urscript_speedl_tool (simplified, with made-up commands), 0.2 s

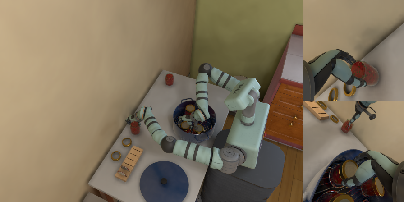R 163 1403 984, 0 100 2, -83 -1 56, 58, tips 13 4 105, 17 75 105, 2 75 105. L -176 1420 1019, 0 100 -1, 93 0 -36, 58, tips 13 0 104, 18 -70 105, 4 -71 105. Base. Camera 2345, -3 76 65, 100 4 0

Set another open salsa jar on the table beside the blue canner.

right: speedl(in_tool([0.000, 0.000, 0.000, 0.00, 0.00, 0.00]), a=5)
right: rq_move(120)
right: set_thumb([0.000, 0.000, 0.000])
right: set_index([0.000, 0.000, 0.000])
right: set_middle([0.000, 0.000, 0.000])
left: speedl(in_tool([0.003, 0.001, -0.005, 0.00, 0.00, 0.00]), a=5)
left: rq_move(134)
left: set_thumb([0.002, -0.090, -0.001])
left: set_index([0.000, 0.040, -0.002])
left: set_middle([0.002, 0.029, -0.003])
set_base([0.000, 0.000, 0.00])
